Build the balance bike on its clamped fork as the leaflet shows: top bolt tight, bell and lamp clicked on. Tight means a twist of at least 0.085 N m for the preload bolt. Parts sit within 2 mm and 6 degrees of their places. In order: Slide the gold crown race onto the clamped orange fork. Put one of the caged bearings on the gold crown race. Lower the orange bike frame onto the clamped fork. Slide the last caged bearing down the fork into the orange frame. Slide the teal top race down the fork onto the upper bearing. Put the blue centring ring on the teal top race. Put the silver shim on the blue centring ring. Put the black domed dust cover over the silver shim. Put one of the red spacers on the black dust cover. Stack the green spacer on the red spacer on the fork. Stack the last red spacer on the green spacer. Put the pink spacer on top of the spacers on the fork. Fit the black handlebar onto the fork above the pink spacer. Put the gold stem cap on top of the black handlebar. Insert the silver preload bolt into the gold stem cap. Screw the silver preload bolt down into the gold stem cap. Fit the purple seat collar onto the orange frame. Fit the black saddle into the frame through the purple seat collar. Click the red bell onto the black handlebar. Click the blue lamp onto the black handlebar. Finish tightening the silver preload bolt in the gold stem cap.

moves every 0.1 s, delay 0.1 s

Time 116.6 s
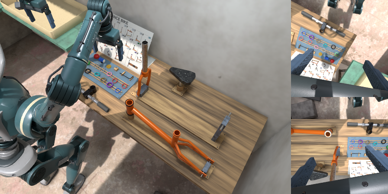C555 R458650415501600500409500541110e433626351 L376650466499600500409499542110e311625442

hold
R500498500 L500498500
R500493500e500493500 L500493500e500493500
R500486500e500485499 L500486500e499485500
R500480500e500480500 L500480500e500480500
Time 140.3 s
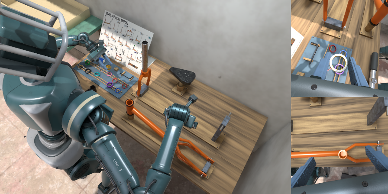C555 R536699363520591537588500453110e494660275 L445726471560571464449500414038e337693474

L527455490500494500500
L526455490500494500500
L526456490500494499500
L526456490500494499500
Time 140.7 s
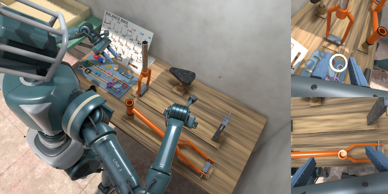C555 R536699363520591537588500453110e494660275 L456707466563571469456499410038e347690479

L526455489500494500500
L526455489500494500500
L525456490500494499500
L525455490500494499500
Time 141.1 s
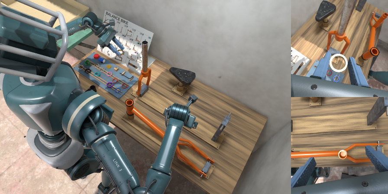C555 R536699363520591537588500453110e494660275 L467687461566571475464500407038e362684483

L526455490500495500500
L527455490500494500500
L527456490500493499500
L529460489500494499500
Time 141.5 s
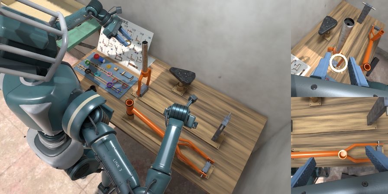C555 R536699363520591537588500453110e494660275 L478667456568571481473500404038e379672484

L536473489500496500500
L542487489
L537499491
L527505494
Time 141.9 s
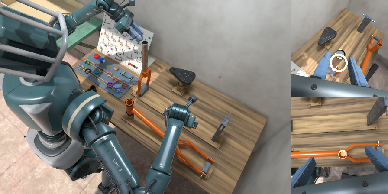C555 R536699363520591537588500453110e494660275 L494657451568571484478500403038e396661480

L513505498
hold
hold
hold
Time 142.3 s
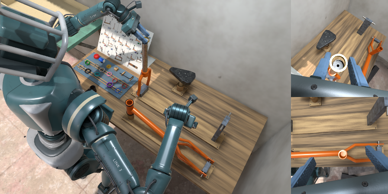C555 R536699363520591537588500453110e494660275 L499659450569571484478500403038e401661477

L499504499
L498508498
L498510499
L499512499
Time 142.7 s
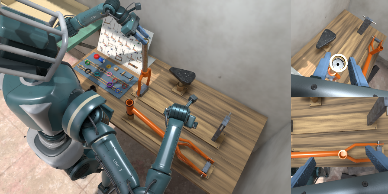C555 R536699363520591537588500453110e494660275 L499660449569571484478500402038e400662477

L500521500
L500532500
L500539500
L500543500
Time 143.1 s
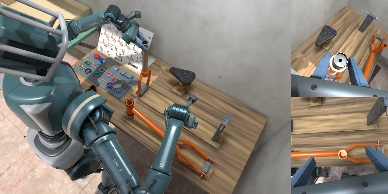C555 R536699363520591537588500453110e494660275 L499672449569571484478500402038e398668478

L499545500
L499545500
L499544500
L499545500
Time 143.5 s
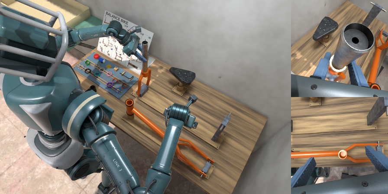C555 R536699363520591537588500453110e494660275 L499691449569571484478500403038e393679477

L500542500
L500538500
L499527499
L500516499
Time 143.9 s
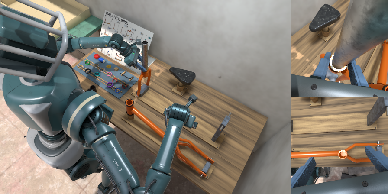C555 R536699363520591537588500453110e494660275 L499709449569571484478500402038e390688475

L500507499
hold
hold
L500501500500500501512
hold
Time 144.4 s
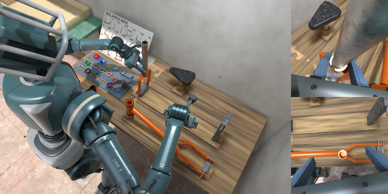C555 R536699363520591537588500453110e494660275 L499711449569571484478500402038e389690474

L500501500
hold
L492498502
L478496505
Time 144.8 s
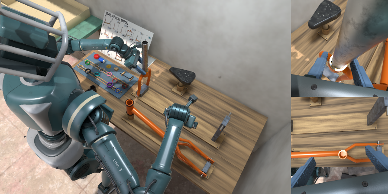C555 R536699363520591537588500453110e494660275 L499712449568571484478500402050e389690474

L465497509500500500496
L456500513500501500500
L454505517
L455512520500501500500
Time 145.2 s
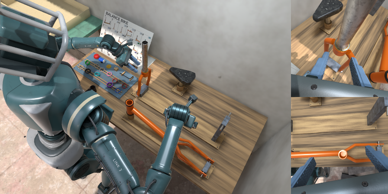C555 R536699363520591537588500453110e494660275 L485711453569571484478500403046e376690478

L456517522
L457518523500502500500
L457518523
L457518524
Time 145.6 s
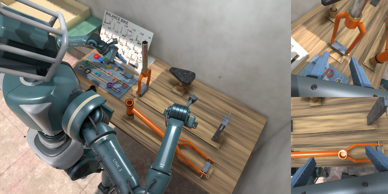C555 R536699363520591537588500453110e494660275 L466717463569571483476500403046e353690479

L457519523499502500500
L457519523
L457518524500501501500
L457518523500501501500
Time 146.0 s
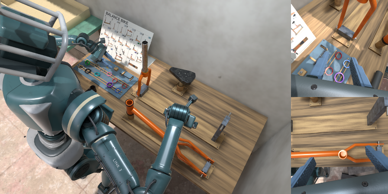C555 R536699363520591537588500453110e494660275 L447725474569570481474500403046e334686476

L457517523500502500500
L457518523
L457518523500501500500
L457518523500502500500
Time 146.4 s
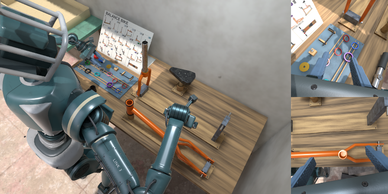C555 R536699363520591537588500453110e494660275 L428733485568571481473500404046e320680472

L458517523
L457518523
L458518523500502500500
L457519523
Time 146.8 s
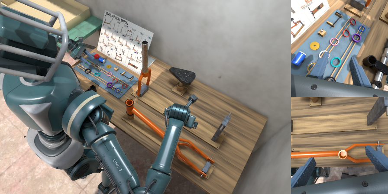C555 R536699363520591537588500453110e494660275 L410741495568570480472500404046e313676468

L460522521
L464528519501501501500
L472531515
L482529509500501500500
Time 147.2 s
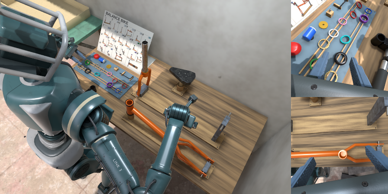C555 R536699363520591537588500453110e494660275 L392751505567571479470500405046e312678466

L491520504
L497509501
hold
hold
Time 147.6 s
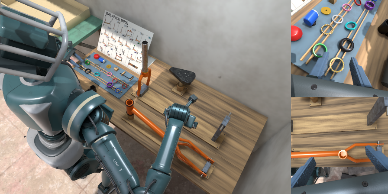C555 R536699363520591537588500453110e494660275 L387760508568570478469500405046e314683466

L500504501500497501505
L500508501500494500500
L500509500500494500500
L501509501500495500500
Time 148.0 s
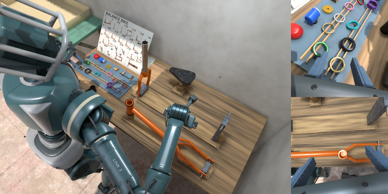C555 R536699363520591537588500453110e494660275 L387761509568571480472500404051e314683465

L501510501500497500500
L500510500
L499506500
hold
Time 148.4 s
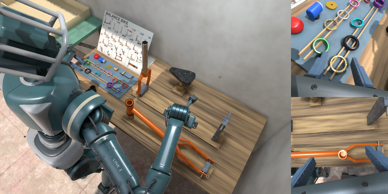C555 R536699363520591537588500453110e494660275 L387766509569571484478500403051e315686465

hold
L501500500500500500482
hold
L500500500
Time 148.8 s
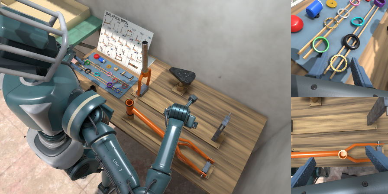C555 R536699363520591537588500453110e494660275 L387767509569571484478500403045e315686465

hold
hold
L500500500500500500494
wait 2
L500485500
L502469499
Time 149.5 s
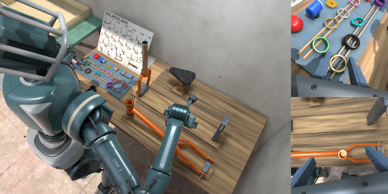C555 R536699363520591537588500453110e494660275 L387767509569571484478500403038e315686465

L510460495
L520458490
L528460486
L533464483
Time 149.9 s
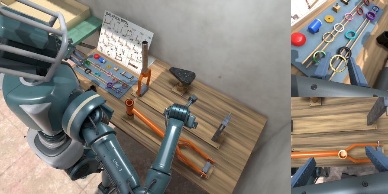C555 R536699363520591537588500453110e494660275 L392751506569571484478500402038e310676465

L535467482500501500500
L535466481
L534467481
L534467482
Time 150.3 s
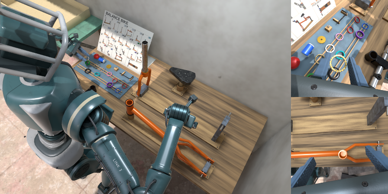C555 R536699363520591537588500453110e494660275 L404737499568571484477500403038e310671467

L536466482
L535466482
L535467482500501499500
L535466482
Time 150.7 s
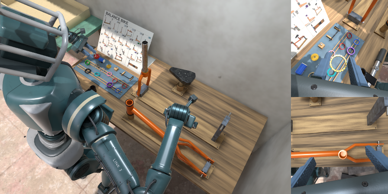C555 R536699363520591537588500453110e494660275 L421720489568571483476500403038e314673470

L535466482e524506515
L535466481e530504517
L535467481
L535466482
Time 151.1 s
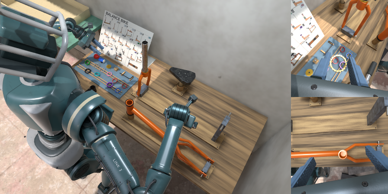C555 R536699363520591537588500453110e494660275 L436705481568571483475500403038e325676476

L536466482
L535466481500501499500
L535466482
L535466482
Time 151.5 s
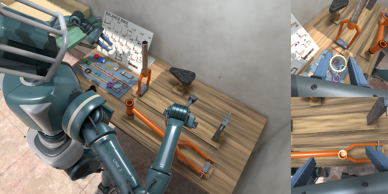C555 R536699363520591537588500453110e494660275 L452690472568571482474500403038e343677483

L535466481
L535466482
L535466482499501500500
L535466482
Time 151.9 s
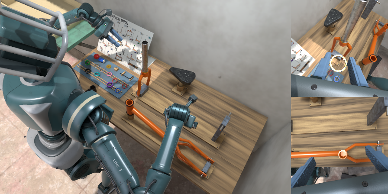C555 R536699363520591537588500453110e494660275 L467675463568571482474500403038e364671487

L536468481
L538471481
L542481483
L543492485
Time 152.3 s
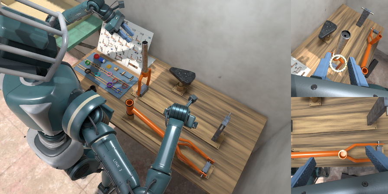C555 R536699363520591537588500453110e494660275 L483661455568571480473499404038e384662485

L536501489
L525506494501500499500
L513505497
hold
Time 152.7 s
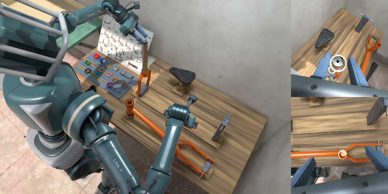C555 R536699363520591537588500453110e494660275 L497660449568571481473500404038e398658479

hold
hold
L500505500
L499511500
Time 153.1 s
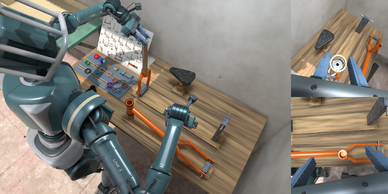C555 R536699363520591537588500453110e494660275 L499661449568571481473500404038e398658479

L499518500
L500525500
L500535500
L500542500
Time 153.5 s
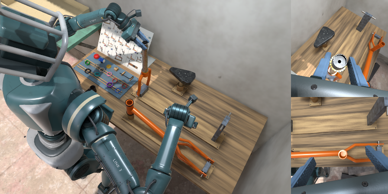C555 R536699363520591537588500453110e494660275 L499670449568571481473500404038e397663479

L500546500
L499545500
L499545500
L500544500
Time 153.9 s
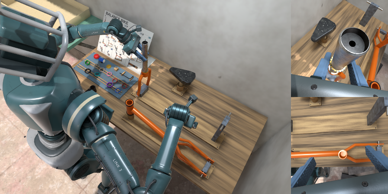C555 R536699363520591537588500453110e494660275 L499690449568571481473500404038e393674479

L500542500
L499538500
L499528500
L499516500
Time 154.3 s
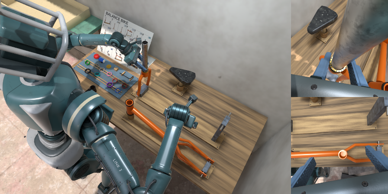C555 R536699363520591537588500453110e494660275 L499707449568570481473500404038e390683477

L500507500
L500502500500501501500
hold
R500500500
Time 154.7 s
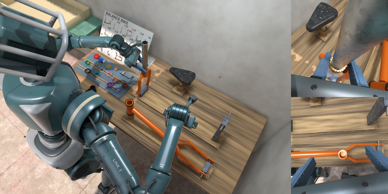C555 R536699363520591537588500453110e494660275 L499710449568571480472500404038e389685477

R500502500500500500460 L500501500500500500511
R501514500502502499460
R502529501504503498460 L500500500
R502541501504504498466
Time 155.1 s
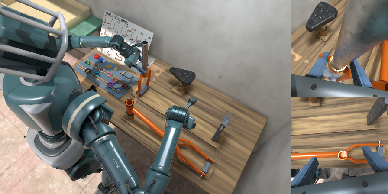C555 R536703363522590538587500451094e493660275 L499710449568571480472500404049e389685477

R502545501504504498500e495500496
R501540501504504498500e498502499
R501530501 L497500501
R500516500501501499500 L484498504
